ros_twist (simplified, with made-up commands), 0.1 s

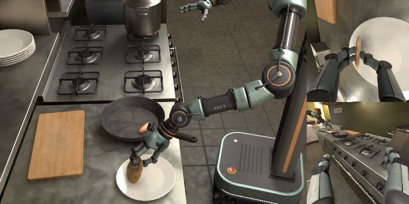R 487 -350 155, 46 88 -13, 89 -45 10, 126, tips 0 -75 146, 12 74 147, -12 74 147. L 476 677 61, 53 37 -77, -63 -44 -64, 4, tips 0 11 145, 12 -10 146, -12 -10 146. Camera 194 1445 974, 22 -75 -62, -96 -27 -1

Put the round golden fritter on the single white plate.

right_twist: {linear: {x: 0.000, y: 0.000, z: 0.000}, angular: {x: 0.00, y: 0.00, z: 0.00}}
right_gripper: {position: 0.126}
right_thumb: {thumb_x: 0.000, thumb_y: 0.000, thumb_z: 0.000}
right_index: {index_x: 0.000, index_y: 0.000, index_z: 0.000}
right_middle: {middle_x: 0.000, middle_y: 0.000, middle_z: 0.000}
left_twist: {linear: {x: 0.008, y: 0.008, z: 0.014}, angular: {x: -0.10, y: 0.14, z: 0.00}}
left_gripper: {position: 0.004}
left_thumb: {thumb_x: 0.000, thumb_y: 0.031, thumb_z: 0.010}
left_index: {index_x: 0.000, index_y: -0.030, index_z: 0.010}
left_middle: {middle_x: 0.000, middle_y: -0.030, middle_z: 0.010}
